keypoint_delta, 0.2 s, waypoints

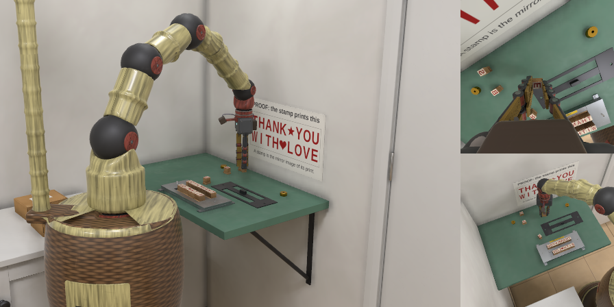R 54 639 2096, 0 100 1, 18 1 -98, 21. Camera 723, 0 28 96, 100 -1 0

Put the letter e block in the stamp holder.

R442498477509499487489499508
